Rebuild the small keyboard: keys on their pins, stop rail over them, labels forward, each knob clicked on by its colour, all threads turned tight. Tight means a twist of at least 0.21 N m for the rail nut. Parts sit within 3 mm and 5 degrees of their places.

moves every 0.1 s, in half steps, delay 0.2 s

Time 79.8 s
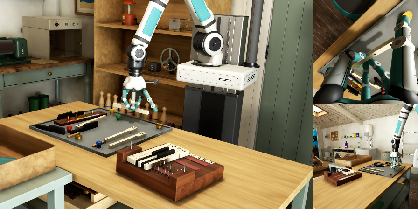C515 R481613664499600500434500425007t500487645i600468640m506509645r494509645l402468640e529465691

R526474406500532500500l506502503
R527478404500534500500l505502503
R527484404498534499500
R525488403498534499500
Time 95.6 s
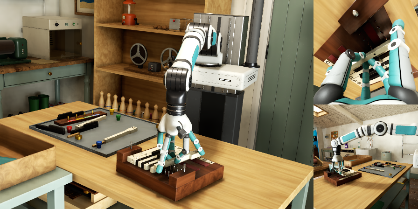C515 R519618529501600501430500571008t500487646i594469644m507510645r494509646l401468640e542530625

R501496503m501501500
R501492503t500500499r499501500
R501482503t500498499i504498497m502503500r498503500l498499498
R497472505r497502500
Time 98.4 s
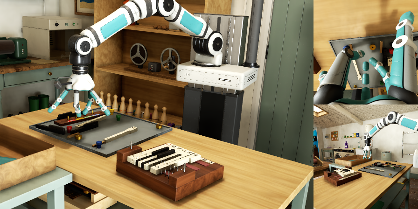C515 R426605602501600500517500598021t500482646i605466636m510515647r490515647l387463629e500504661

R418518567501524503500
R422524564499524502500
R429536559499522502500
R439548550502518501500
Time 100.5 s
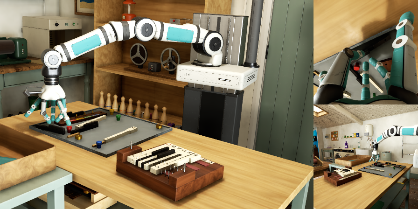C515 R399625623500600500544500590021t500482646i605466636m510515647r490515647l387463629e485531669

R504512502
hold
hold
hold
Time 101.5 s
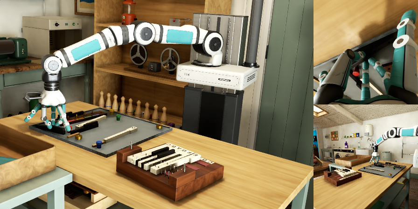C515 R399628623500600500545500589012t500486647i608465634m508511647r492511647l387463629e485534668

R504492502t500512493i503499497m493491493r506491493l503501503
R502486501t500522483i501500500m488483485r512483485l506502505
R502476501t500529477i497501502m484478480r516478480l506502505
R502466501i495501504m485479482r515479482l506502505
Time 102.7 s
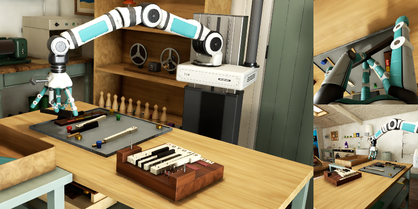C515 R414606612500600500530500596006t500489645i600468640m506509646r494509646l404469642e495510665

R581482440498474499500r514479482l503501501
R581486440500474500500l503501501
R584488439501474498500l503501501
R584490439499476497500
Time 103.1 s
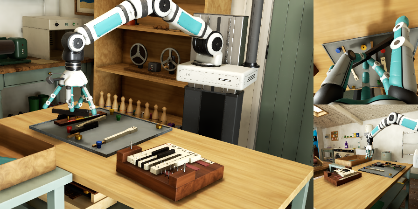C515 R431602598499600500510500599006t500489645i600468640m506509646r494509646l409470644e504501660

R584494439498476499500
R584496439500474500500
R581496440500474500500
R581496440498474499500
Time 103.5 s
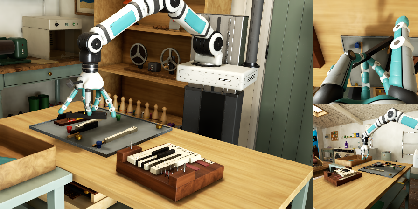C515 R450601584500600500491500600006t500489645i600468640m506509646r494509646l410471645e512497654

R581498440498474499500
R581498440501474498500
R582500438501474498500
R582500438498474499500m487478481r513478482l501500501
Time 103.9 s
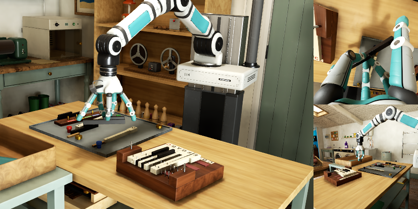C515 R468601570500600500471500596006t500489645i600468640m506509646r494509646l410471645e520497648

R583502441498474499500
R581500440498474499500
R581502440500476500500
R581504440500476500500
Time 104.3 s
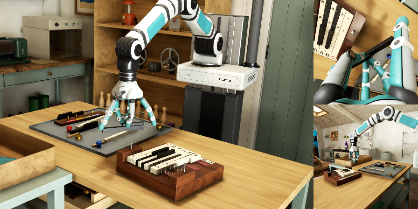C515 R486601556501600500452501588006t500489645i600468640m506509646r494509646l411471645e528500641

R581506440498474499500
R580510441499474497500
R577514444499476497500
R568520449498478499500
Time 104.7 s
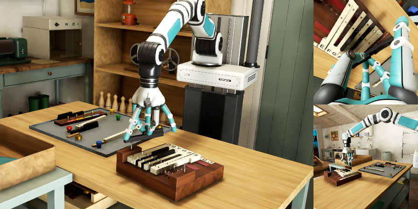C515 R502603544501600500438501579006t500489645i600468640m506509646r494509646l411471645e536508634

R545526467500484500500
R523530485500492500500
R506518496
hold
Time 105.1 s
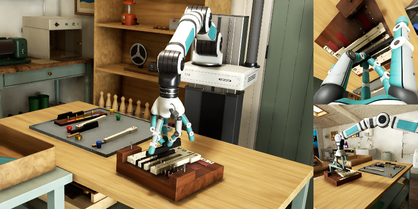C515 R515609534501600501428500569006t500489645i600468640m506509646r494509646l411471645e540517628

R498498504
hold
hold
hold
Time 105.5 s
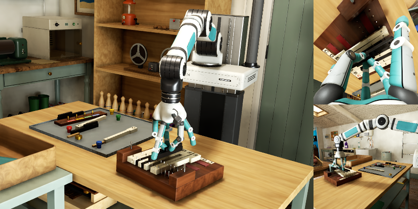C515 R515610534501600500427501569006t500489645i600468640m506509646r494509646l411471645e540518628

R498496504
R497496505m488478482r512478482
hold
R498498504
R498498504
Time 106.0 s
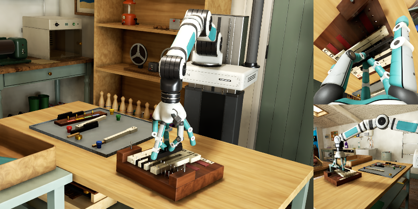C515 R515610534501600500427501569006t500489645i600468640m506509646r494509646l411471645e540517628

R498498504
hold
R501502503501502503500
R503508504
R503508504
R499506502
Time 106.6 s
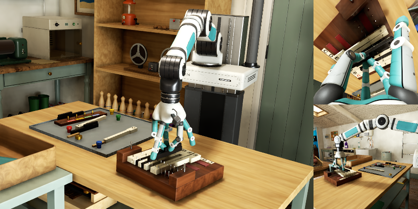C515 R515611534500600501428499569006t500489645i600468640m506509646r494509646l411471645e540518628

R499508502
R499508502
R499508502
R498508504
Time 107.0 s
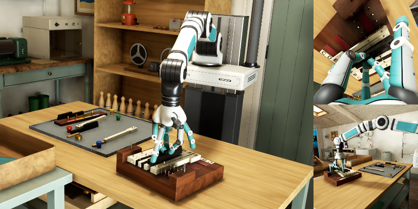C515 R515613534500600501428499569006t500489645i600468640m506509646r494509646l411471645e540519627

R498510504
R500508504
hold
hold
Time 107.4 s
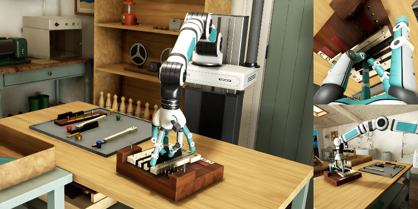C515 R515616534500600501428500569006t500489645i600468640m506509646r494509646l411471645e540521627

R499498502t500523484m489481485r511481486
Rt500510494m496491495r505491495
Rt500499500m501500500r500501500
hold
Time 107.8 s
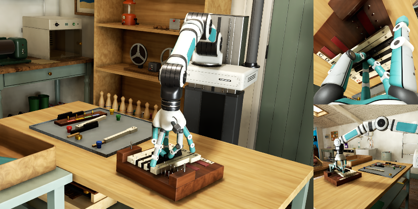C515 R515616534500600501428500569007t500488646i600468640m506509646r494509646l411471645e540521627

R500494504t500500499m500501499r500501499
R500488504t500500499r499500499
R499480502t500499499m501501499r499501499
R498474504t500498500m501502500r498502500
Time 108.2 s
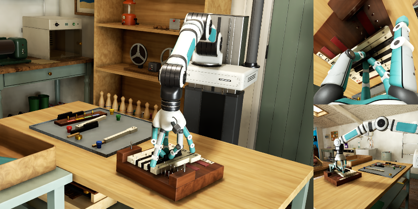C515 R515616534500600501428500569011t500486646i600468640m507511646r493511646l411471645e540520627

R495460511t500498499
R489450523t500498500i502499499m501502500l497499499
R473456549499498502500i506498495m502502500r498502500l487496492
R458468575499494502500t500499501i508497493l487496492
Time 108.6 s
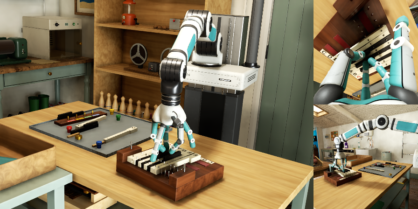C515 R514609535500600501428500569015t500484645i600468640m508512646r491512646l411471645e540514630

R451478590500494500500i507498494m502502501r499502501l487496492
R450486592500494500500i506498495m501501501r499501501l488496491
R451490590499494502500i511496490l490497492
R450492589499494502500l495498495
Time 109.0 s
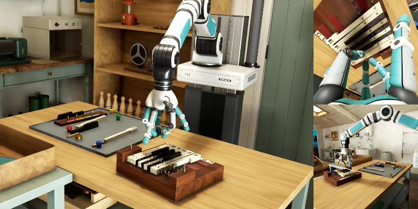C515 R504603554499600500425500566020t500482646i603467638m510515646r490515647l394465635e537496640

R449494591500494500500l493498494
R449496591500496500500i507498494
R450498592499496502500i504499496l496499496
R450502592499494502500i504499496l497499497
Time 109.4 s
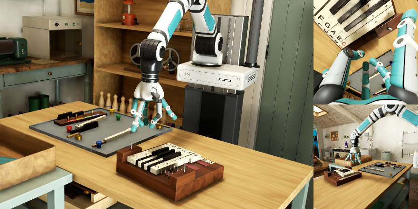C515 R493602573499600499422500563020t500482646i609464632m510515647r489515647l390464632e533485651

R450504592500494500500
R451508590500494500500i503500498
R452514588499494502500
R450520587499496502500i503499497
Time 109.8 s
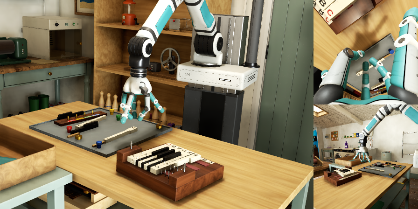C515 R483603590498600498420500560020t500482646i610464632m510515647r489515647l389464631e529479661

R454530584500496500500
R457542579500494500500
R465558563499496502500
R475568546499498502500
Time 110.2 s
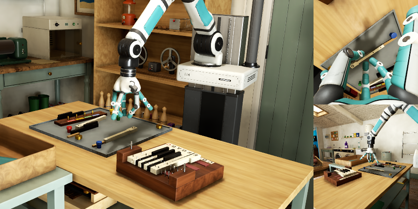C515 R473609609498600497418500557020t500482646i613463629m510515647r489515647l389464631e523478667

R487562527
R495546511
R501522503
hold
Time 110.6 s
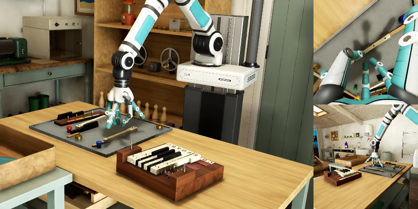C515 R468623617498600496417500555020t500482646i613463629m510515647r489515647l389464631e517483665

R502498501
hold
hold
hold
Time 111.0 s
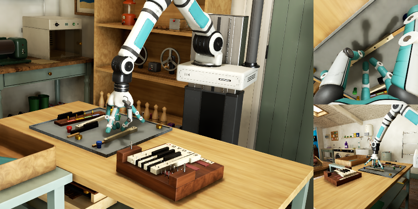C515 R468625617497600496417500555020t500482646i613463629m510515647r489515647l389464631e516483665

hold
R502498501
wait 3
R501512503
R501524503500498500500
R499526502
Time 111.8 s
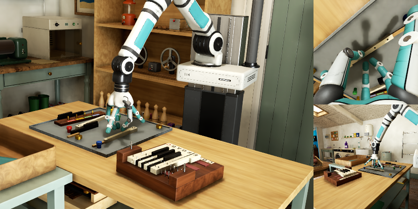C515 R468626617497600496417500555020t500482646i613463629m510515647r489515647l389464631e516484664

R499520502
R501512503
hold
hold
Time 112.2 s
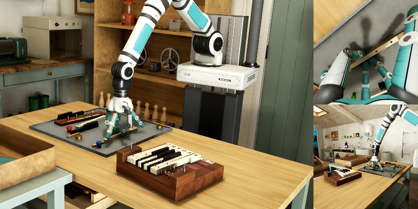C515 R468630617498600496416500555020t500482646i613463629m510515647r489515647l389464631e514487663

R502500501t500501501m499498500r501499500
R502502501t500504500m497496500r503496500
R501502503t500505500m497496500
Rt500505500m497495500r503496500
Rt500499500m499499500
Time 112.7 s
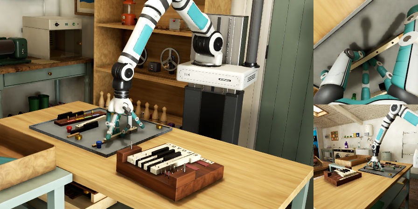C515 R468631617497600496416500555014t500485647i613463629m509512647r491512647l389464631e514487662

Rt500510494i497501503m494491494r506491494l500500499
R500494500t500521485i494502505m488483487r512484487l503501502
R500486500t500529478i494502505m485478481r515479481l505502505
R501476503i494502505l506502505
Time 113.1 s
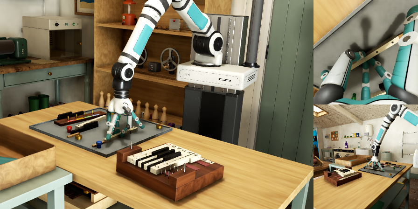C515 R468631617498600496416500555009t500486646i611464631m507510646r493510646l391465633e514487663

R501468503i494502505r513480483l505501503
R503452499t500527480i494502505l504501503
R505438494i494502504m487479483l504501503
R517432475500502500500i494502504l506502504
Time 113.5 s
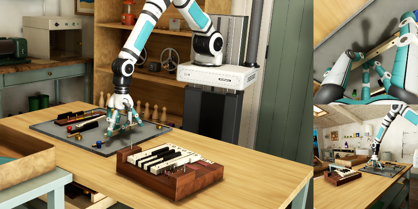C515 R468624617497600496416500555008t500487645i604466637m506510646r494510646l398467638e517483665

R530432452500504500500i494502504l503501502
R541442435501504498500i493502504r512479483
R548456425501504498500l501500500
R553470419501504498500
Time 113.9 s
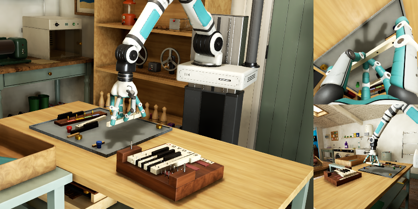C515 R474610607498600496418500557008t500487645i597469642m506510646r494510646l402468641e525477666

R554478417500504500500i496501502m488479483l502501501
R554486417500504500500i496501502l504502502
R554488417499506497500
R552492417
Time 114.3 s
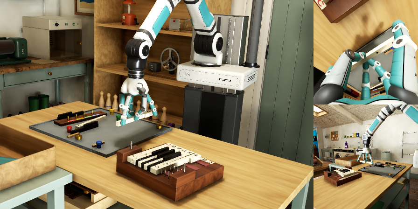C515 R488605586498600498420500560008t500487645i591470644m506510646r494510646l405469643e531480659

R552494417498504499500l504501502
R554496417500506500500
R554498417
R554500417498504499500
